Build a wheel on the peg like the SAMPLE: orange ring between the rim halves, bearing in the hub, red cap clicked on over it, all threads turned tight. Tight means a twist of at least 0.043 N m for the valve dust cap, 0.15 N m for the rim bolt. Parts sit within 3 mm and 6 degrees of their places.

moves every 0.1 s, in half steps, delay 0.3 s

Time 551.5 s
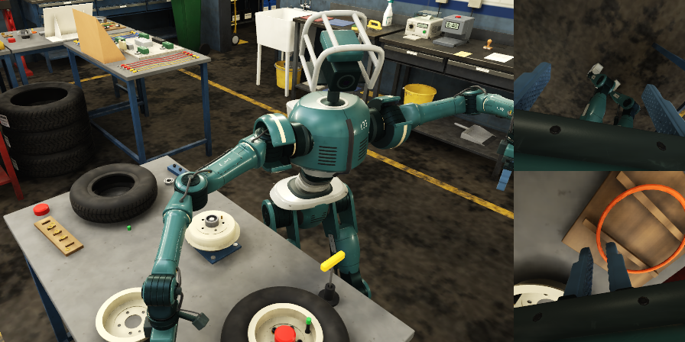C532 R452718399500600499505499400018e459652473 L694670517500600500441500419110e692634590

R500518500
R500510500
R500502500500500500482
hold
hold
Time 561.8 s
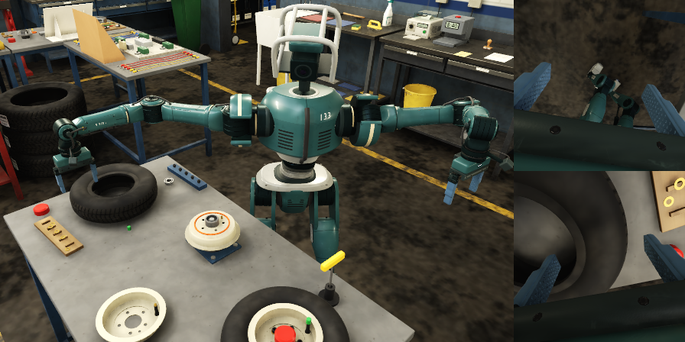C532 R348700550500600500422500437101e409646593 L650670495500600500416500445110e675634564

hold
R499500498
R501500498
hold
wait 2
R501518496
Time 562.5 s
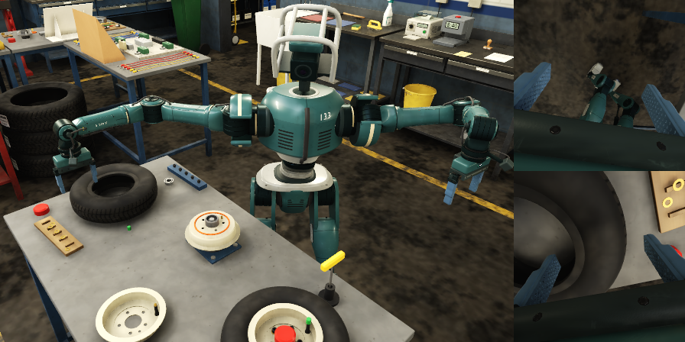C532 R348700549500600500423500437101e409646592 L650670496500600500416500445110e675634564

R504536491502500499500
R502550491
R501554496
R500548500
R501538502
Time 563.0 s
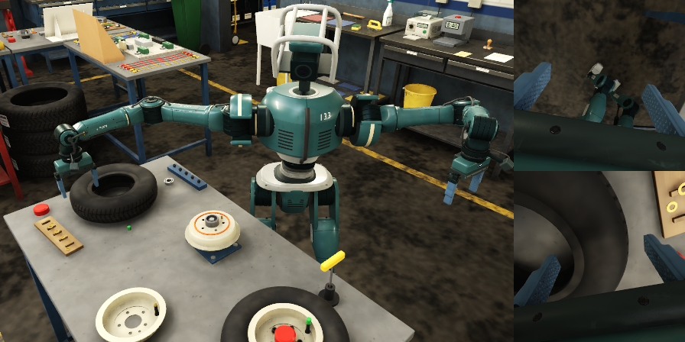C532 R348706548500600501423500437101e409646592 L650670496500600500416500445110e675634564

R500520500
R500506500
hold
R500500500500500500460
R500500500500500500460
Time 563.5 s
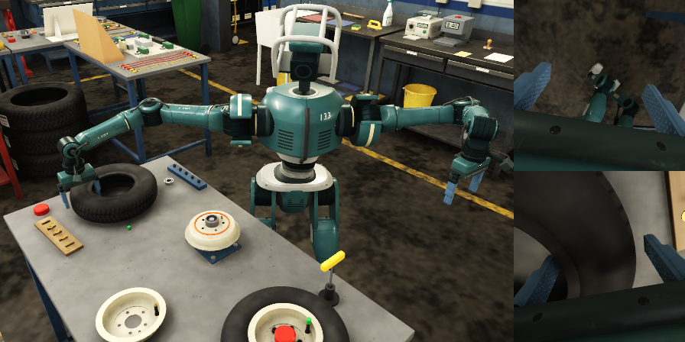C532 R348715548500600501423500437101e409647590 L650670496500600500416500445110e675634564

R500500500500500500460
R500500500500500500460
R500500500500500500460
R500500500500500500490
R500496500500500500490
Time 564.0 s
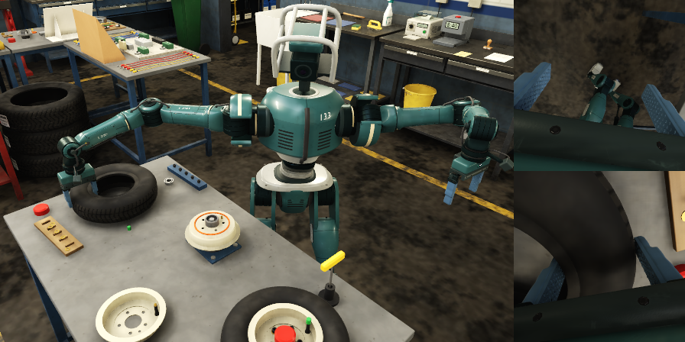C532 R348715548500600501423500437078e409647590 L650670496500600500416500445110e675634564

R500482500500500500490
R501462498
R511436495e502498508
R527422491504498493500
R551422472502494493500
R572436459503490495500
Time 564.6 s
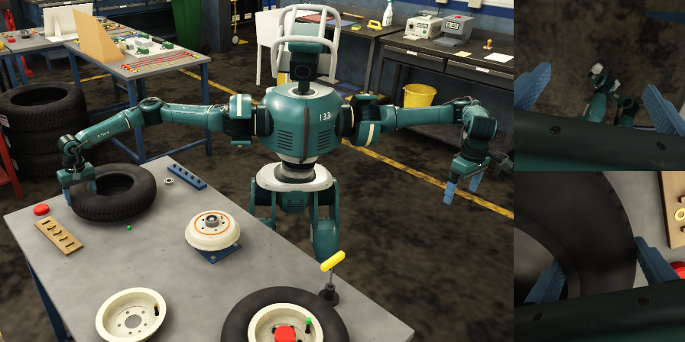C532 R348713547497600498423497437077e409647592 L650670495501600500416500445110e675634564

R586454449505488495500
R591470445505486495500e500498500
R593476445504488493500e498502494
R594474447504488493500e494504483
R596474446506486492500
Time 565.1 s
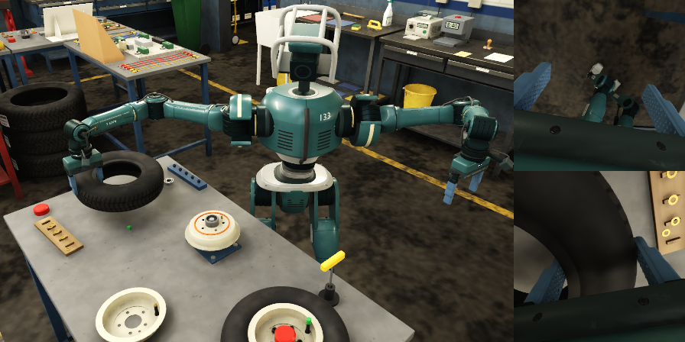C532 R362696539497600498427497432078e411645598 L650670496500600500416500445110e675634564

R593476445507486494500
R593476445507486494500
R595474444506486492500
R593474445506486492500
R591476445507486494500
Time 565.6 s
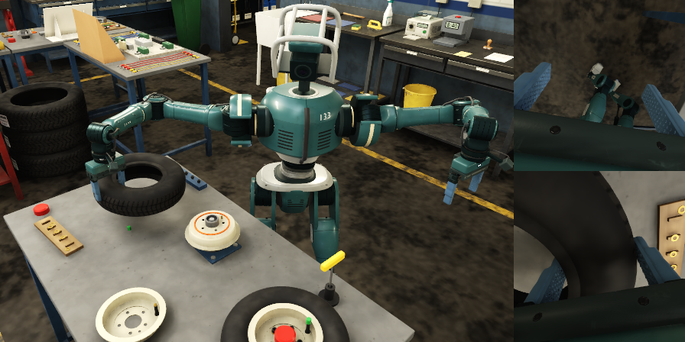C532 R386691524497600498435496424077e410645596 L650670495500600500416500445110e675634564

R593476445505486495500
R594476447505486495500
R592474447507486496500
R591474445507486496500
R591476445507486494500
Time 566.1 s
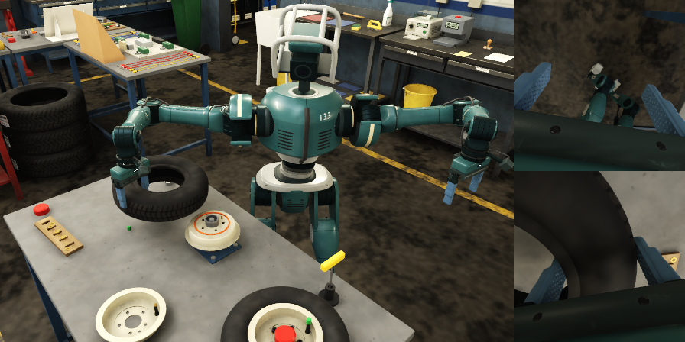C532 R411685509498600498444497417077e408645584 L650670495501600500416500445110e675634564

R592476447505486495500
R590476448505486497500
R588482450507488496500e521494406 Le500502500
R583498454507488496500
R572518459506490498500
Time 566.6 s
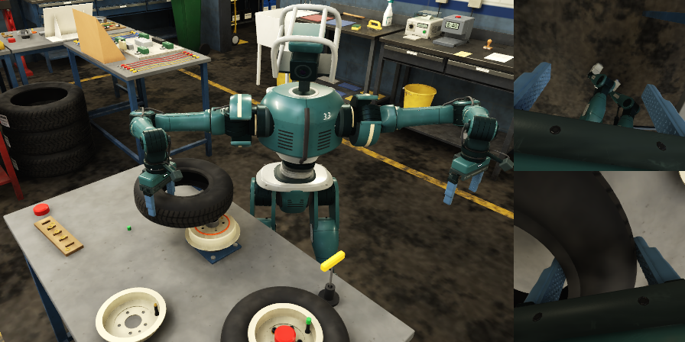C532 R435680493499600498455497411077e408646561 L650670495500600500416500445110e675634564

R551540472505492497500
R529552486507494496500
R514548496
R507534502
R503514503
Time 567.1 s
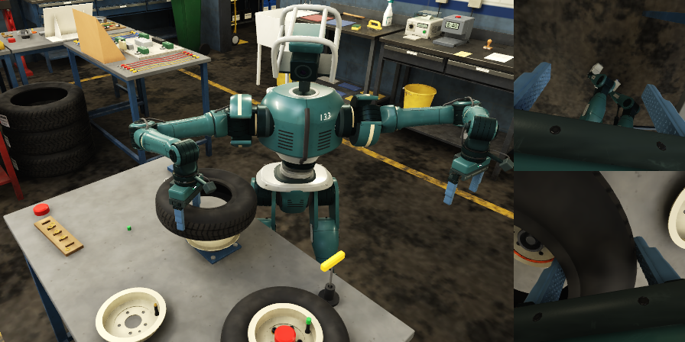C532 R455684481498600497463496407077e413646542 L650670495500600500416500445110e675634564

R499500504
R499494504
R501494504510500497500
R501494504512500497500
R501494504511500495500
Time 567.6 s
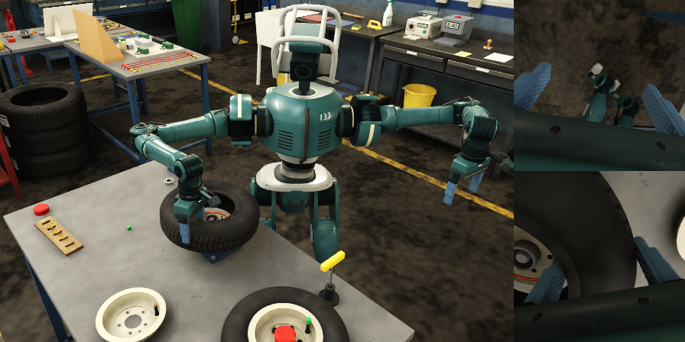C532 R457693480499600497465497406077e413648542 L650670495500600500416500445110e675634564

hold
R501494504510500497500
hold
hold
hold
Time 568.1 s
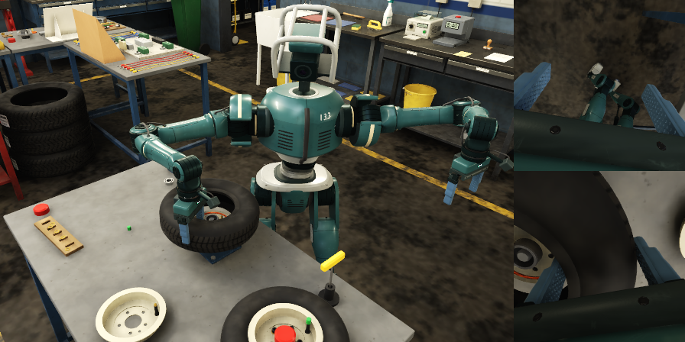C532 R457693480500600499465499406077e413648541 L650670495500600500416500445110e675634564

hold
R501492504
R502492506
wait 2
R503494503
hold
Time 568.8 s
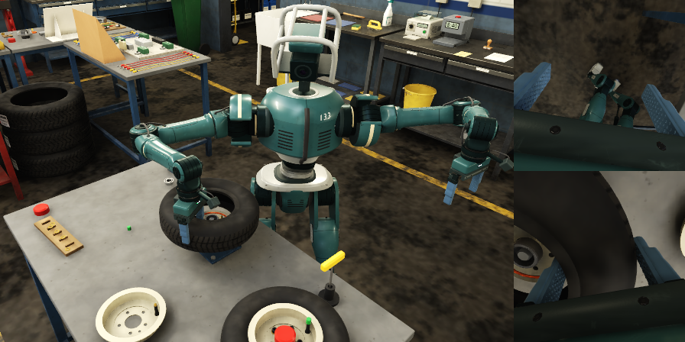C532 R457693480500600500465500406077e414648541 L650670495500600500416500445110e675634564

R503494503509500496500
hold
R502494501
R503498503
R501502504
R501504504
R501504504
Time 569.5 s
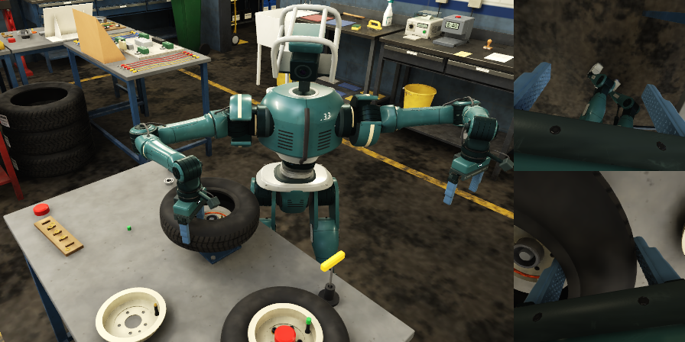C532 R457693480500600501465501406077e414648541 L650670495500600500416500445110e675634564

R501504504
R501504504
R501504504
R501504504
R501504502508500500500
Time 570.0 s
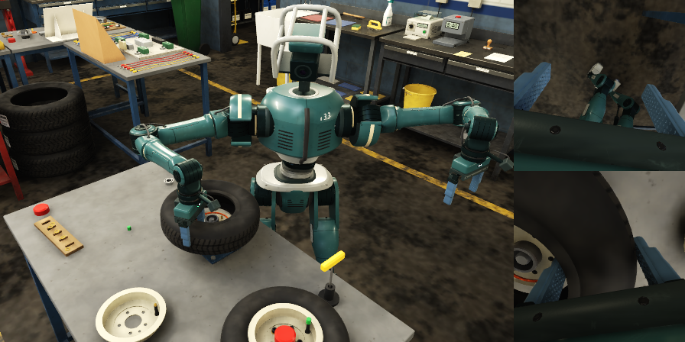C532 R457696481500600501465501406077e413649541 L650670495500600500416500445110e675634564

R501506502
R501508504
R499510504
R499504504
R499502504
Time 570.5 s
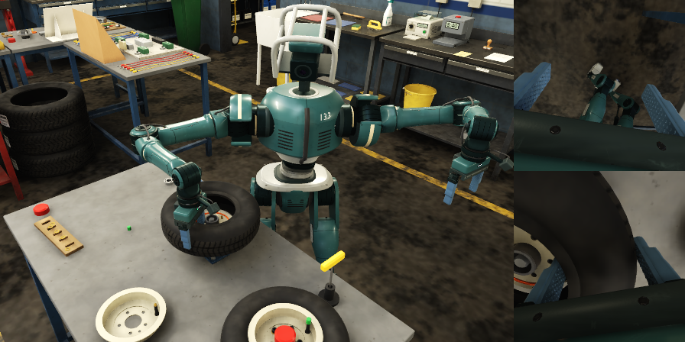C532 R457698480502600502465503406077e414650541 L650670495500600500416500445110e675634564

R501504504
R499506504
R499504504
R499504504
R501504504
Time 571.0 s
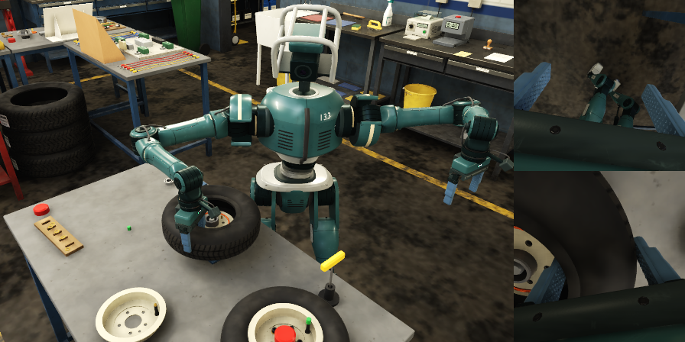C532 R457701481501600501464501407077e413651541 L650670495500600500416500445110e675634564

R501504504
R501504504
R499504504
hold
hold
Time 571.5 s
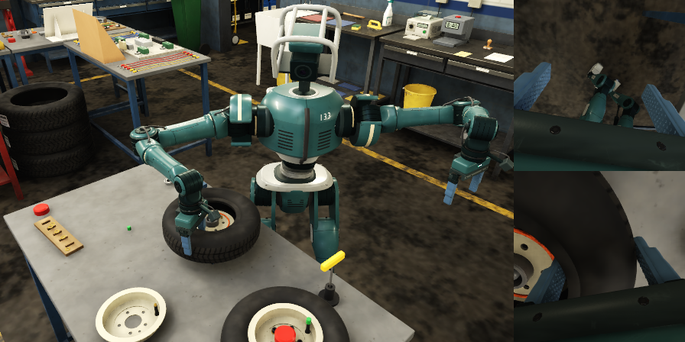C532 R457704481501600501464502407077e413651541 L650670495500600500416500445110e675634564

hold
R500494500508500498500
hold
hold
hold
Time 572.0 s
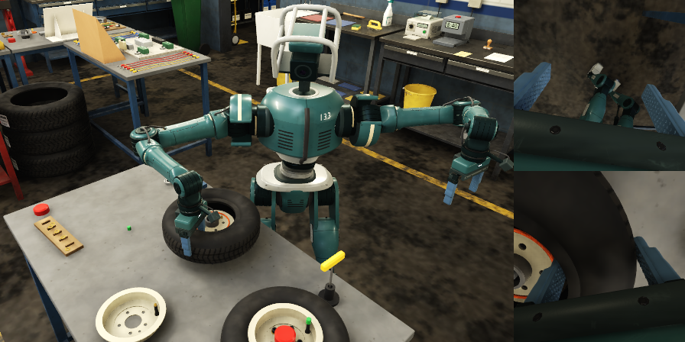C532 R457705481501600502465502406077e413651541 L650670495500600500416500445110e675634564

R500494500508500498500
hold
hold
hold
R501500502500500500511
hold
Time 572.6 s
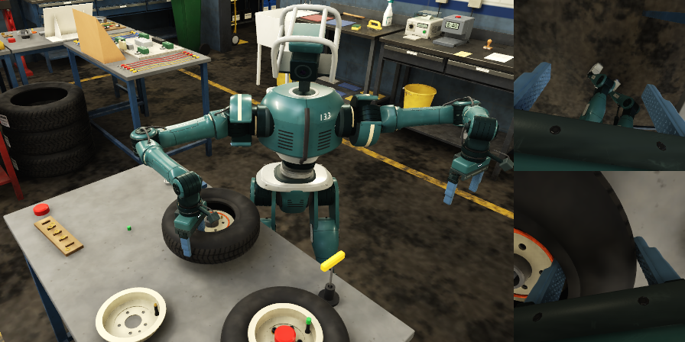C532 R457705480502600503465503406077e414652541 L650670495500600500416500445110e675634564

hold
hold
R501498502
R501484504499500502500
R503466503497500503500
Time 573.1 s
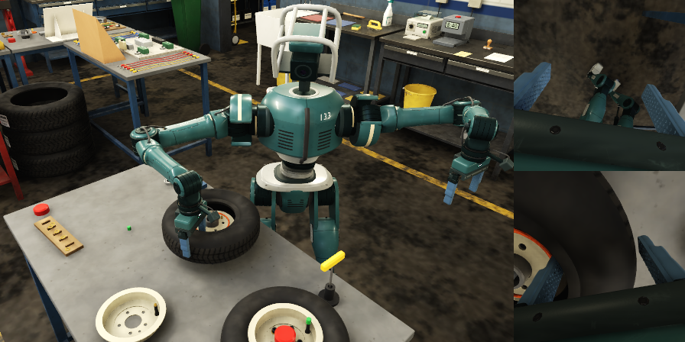C532 R457705480501600502465502406088e413651541 L650670495500600500416500445110e675634564

R503446503
R502434499500504500500
R495438487500522500500
R486452471500544500460
R478478454501568502460
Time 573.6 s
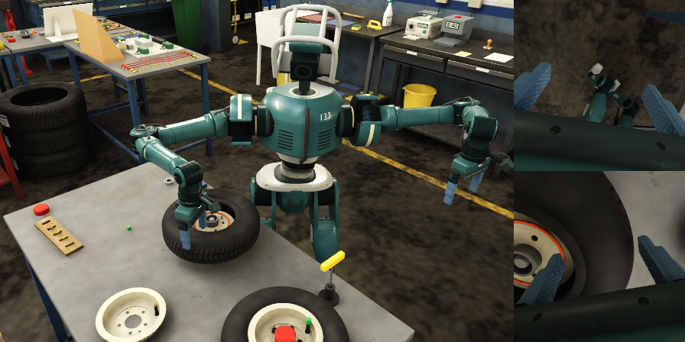C532 R457696481500600501465501406088e413650541 L650670496500600500416500445110e675634564

R472500441501588502460
R469516436501598502460
R468524434499598502460
R466530434497598503462e519502470
R467532436497598503500
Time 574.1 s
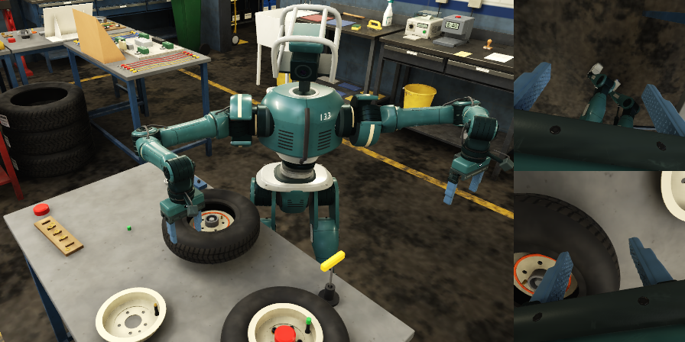C532 R452688470500600501419501442064e416648535 L650670496500600500416500445110e675634564

R467530436498598501500
R469532436498598501500
R468536434497598503500
R469538436497596503500
R471542443497586503500
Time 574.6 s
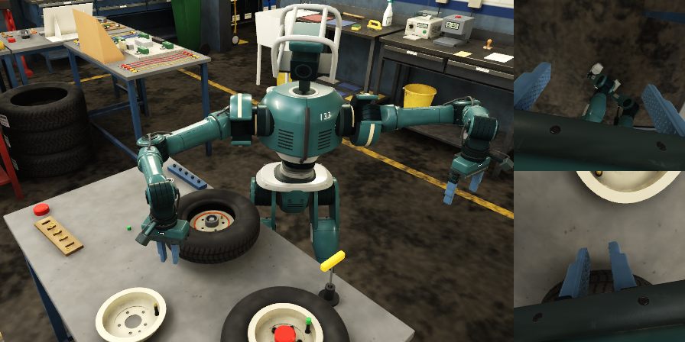C532 R444696453500600501405500531022e423650525 L650670496500600500416500445110e675634564

R475548453496572501500
R484546469498546501500
R492536484499522502500
R496520493499508502500
hold
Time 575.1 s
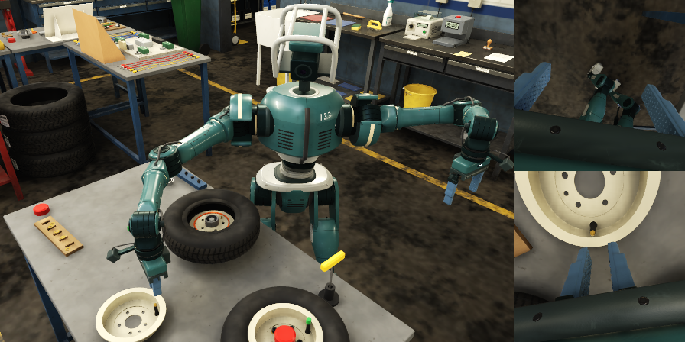C532 R436707438500600500454500589022e434653514 L650670495500600500416500445110e675634564

hold
hold
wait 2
R498500499
hold
R499500498
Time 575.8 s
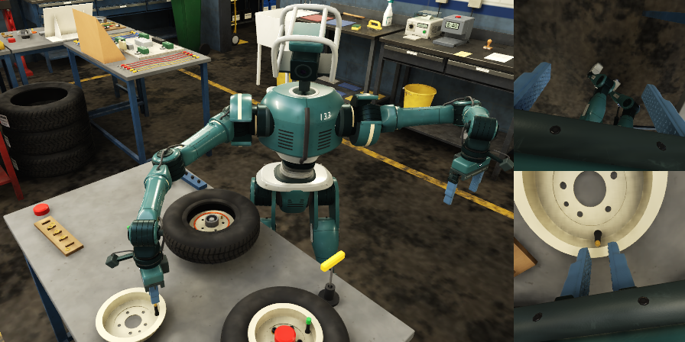C532 R436711436499600499460500591022e437655512 L650670496500600500416500445110e675634564

hold
hold
R499518498499508498500
R497538497501512496500
R497552497501508498500
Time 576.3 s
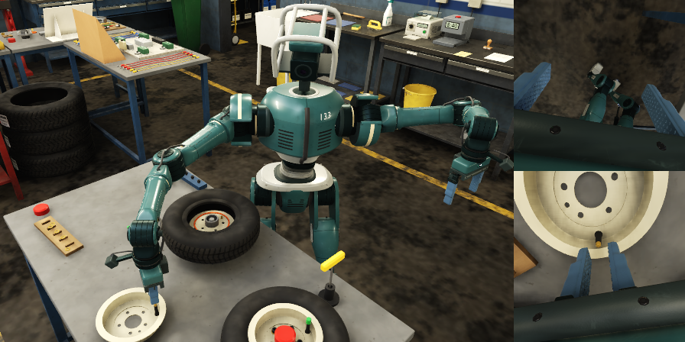C532 R435711436499600499460500591022e437655511 L650670496500600500416500445110e675634564

R499556498
R500546500
R500532500
R500516500
R500506500500500500478
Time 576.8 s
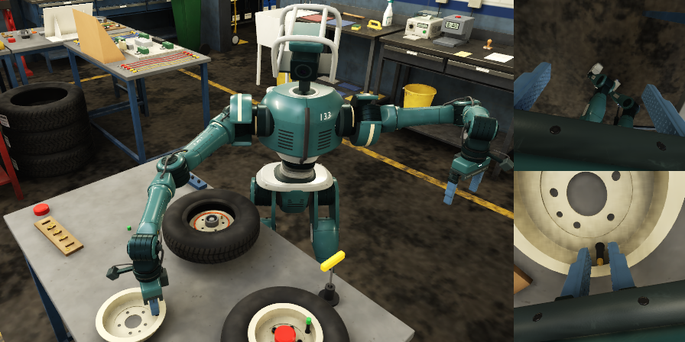C532 R435722435500600500465500594022e440659510 L650670495500600500416500445110e675634564

hold
hold
hold
R500498500499500502500
R500492500496500509500
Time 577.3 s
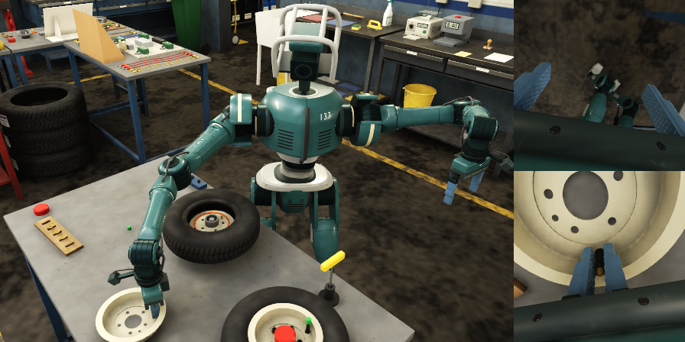C532 R435726435500600500465500594012e442661510 L650670496500600500416500445110e675634564

R500484500492500518500
R500476500491500523500
R500470500491500521500
R500464500
R502454501497498505500
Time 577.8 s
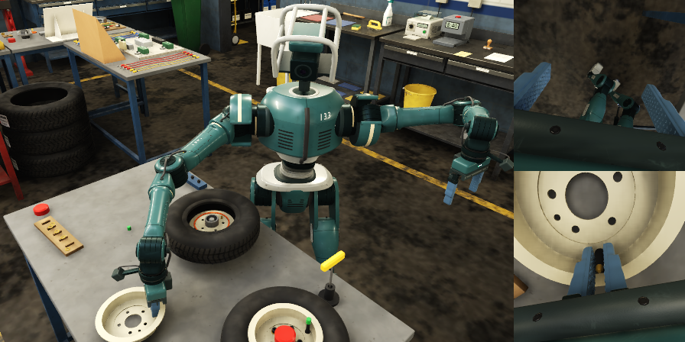C532 R435724435491600497465500594011e439661512 L650670495500600500416500445110e675634564

R509438510501490502500
R518422520500482500500
R526404528500478500500
R529394532502474499500
R531396531502474499500
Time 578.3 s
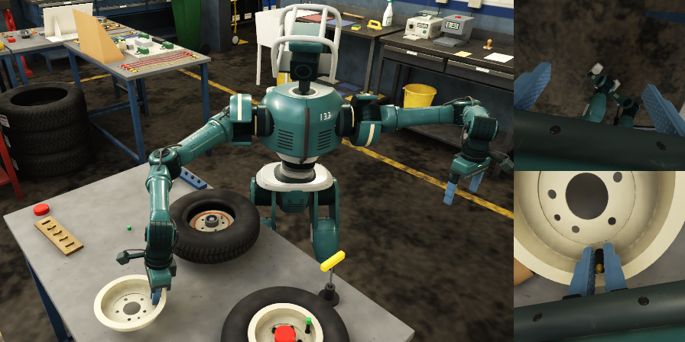C532 R436712437484599493460500592011e434656515 L650670495500600500416500445110e675634564

R528406528502476499500
R520426522500482500500
R512452513500488500500e495478505 Le500502500
R506476507e497486505
R502490501e501494498
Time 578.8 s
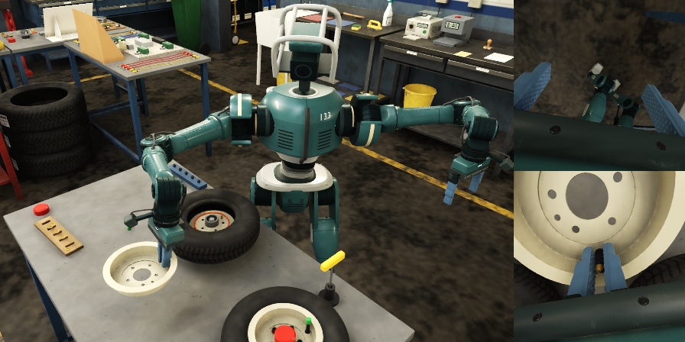C532 R444686445487599491441500581011e427647520 L650670495500600500416500445110e675634564

Re501498498
hold
hold
R500496500497500503500 B495497504
B486491510
B476485517
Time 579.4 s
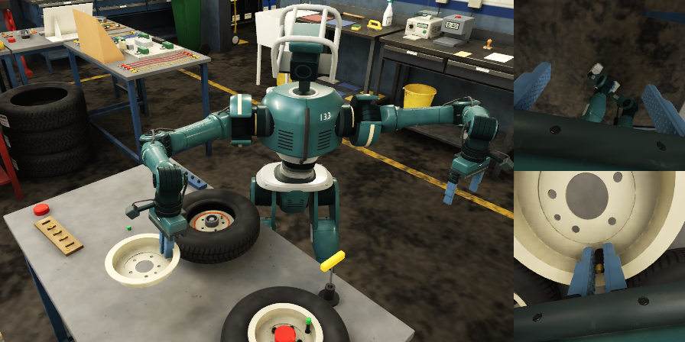C532 R445682446488599491438500578011e427644520 L650670495500600500416500445110e675634564

B467479524
R499496502 B460474530
B454470535
B450467538
B447464540
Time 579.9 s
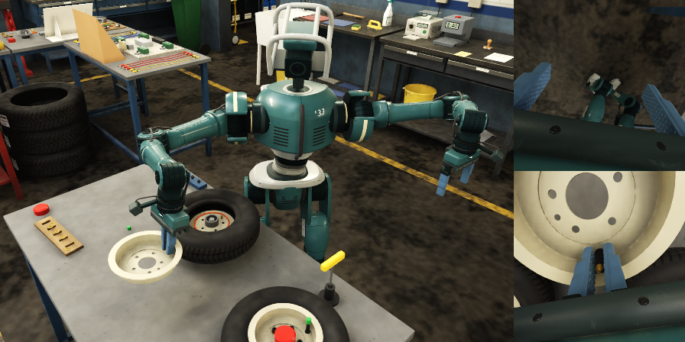C532 R445682451488599490434500575011e424644524 L649670510500600500419500441110e669634580

B446463541
B446464540
B448466539
B452469536
B459473532
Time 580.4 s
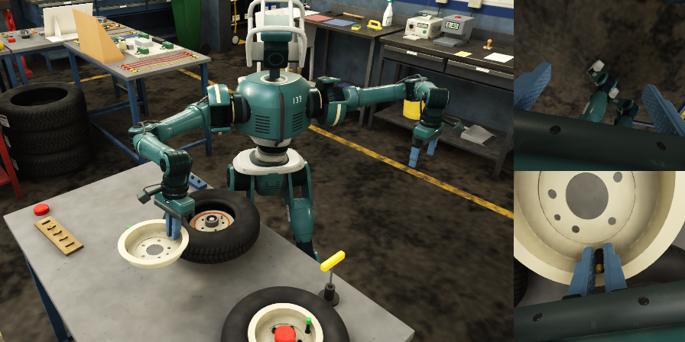C532 R446682465490599488424500565011e414644534 L638670553500600500428500430110e649634625

B465477526
B474483520
B482489513
B492495506
hold
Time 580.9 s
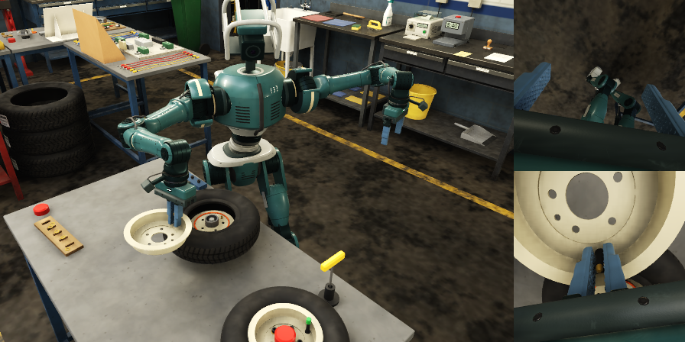C532 R445682478491599487416500555011e404644542 L624670589500600500438500422110e626634662

hold
hold
hold
hold
hold
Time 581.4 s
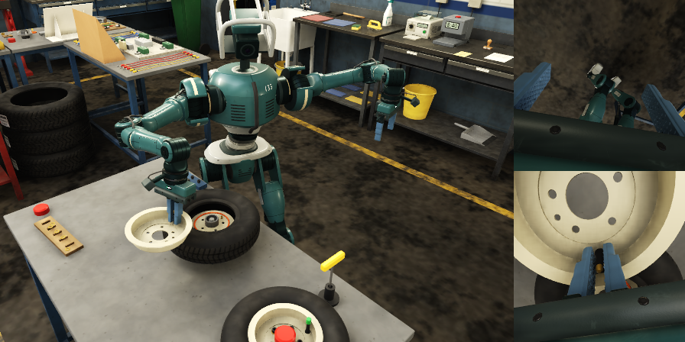C532 R444682479492599487415500553011e402644543 L621670595500600500440500420110e621634669

R505488511498492501500
R511482528498482501500
R522484554500466500500
R532494574500452500500
R536502590500442500500
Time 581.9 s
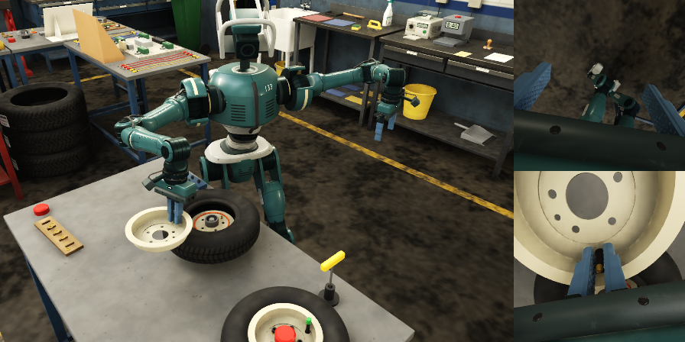C532 R445681480492599487414500551011e402644544 L621670596500600500440500420110e621634669

R540508599500436500500
R541512601498436501500
R540516597496438499500
R534522584496446499500
R528528567496456499500
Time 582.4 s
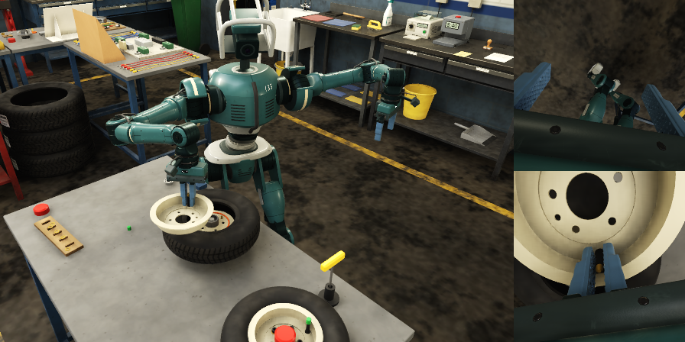C532 R453681501499599484400500507011e393645549 L621670596500600500440500420110e621634669

R517532543498472501500
R507528521498486501500
R504516507
hold
hold
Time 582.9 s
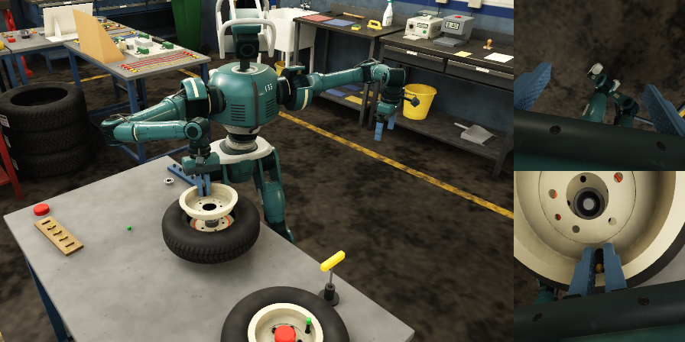C532 R461688521506598483407499463011e388648554 L621670596500600500440500420110e621634669

hold
R502504499502500499500
R501512498506498500500
R499516498506498500500
R499514498
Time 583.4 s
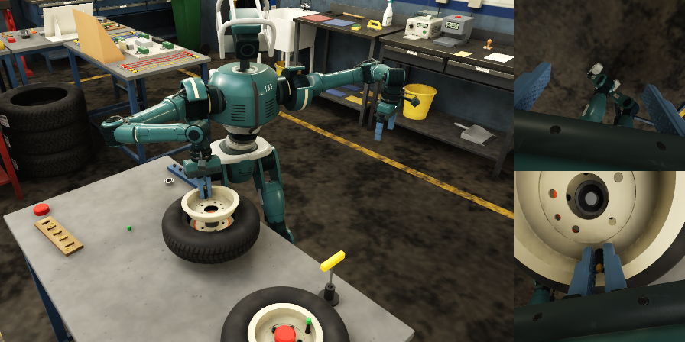C532 R461691522506598483408499461011e387649554 L621670596500600500440500420110e621634669

R500506500
hold
hold
hold
hold
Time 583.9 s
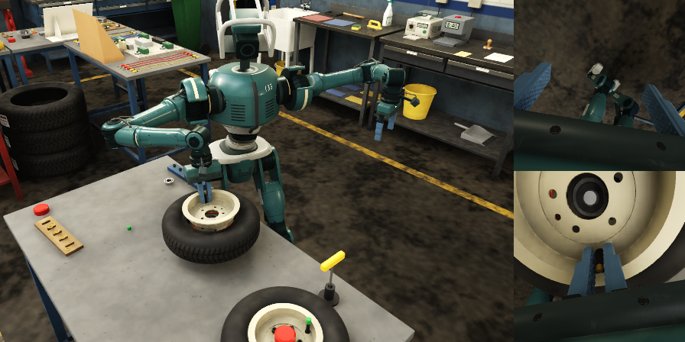C532 R461694521506599488408501460011e388650553 L621670596500600500440500420110e621634669

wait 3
R499496498498500501500
R499498498
R500502500
R500506500500500500500
R500508500
R500506500
R501506502
R500506500
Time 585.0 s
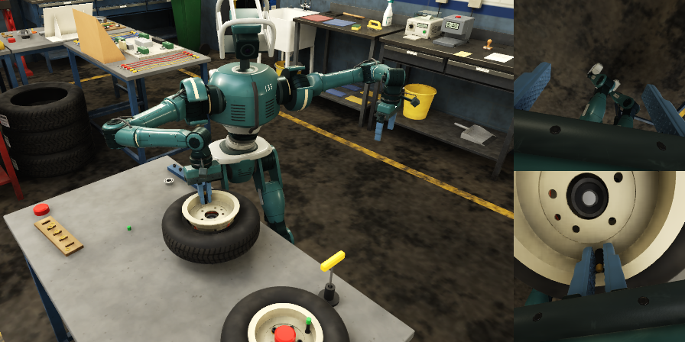C532 R461695521505599488408500460011e388650553 L621670596500600500440500420110e621634669

R500508500
R500508500
R500508500
R500508500
R500506500
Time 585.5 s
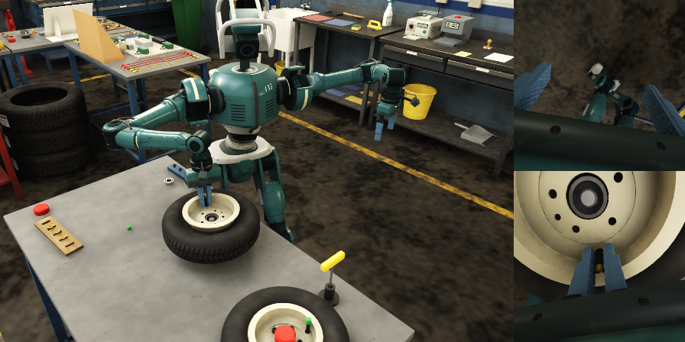C532 R461698521505599488408500460011e388651553 L621670596500600500440500420110e621634669

R500508500
R502506499
R500506500
R500508500
R500508500
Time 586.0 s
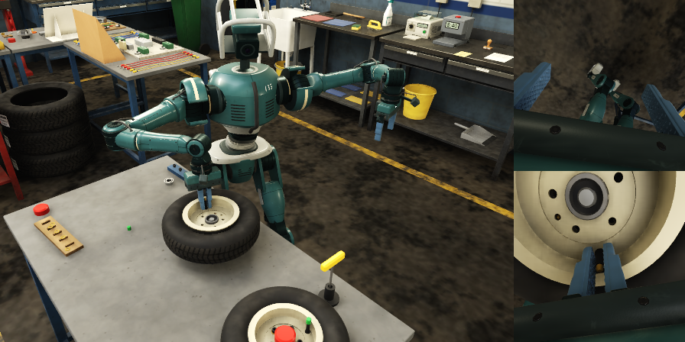C532 R461701521505599489408500460011e388652553 L621670596500600500440500420110e621634669

R500506500
R500504500
hold
hold
R500498500498500499500
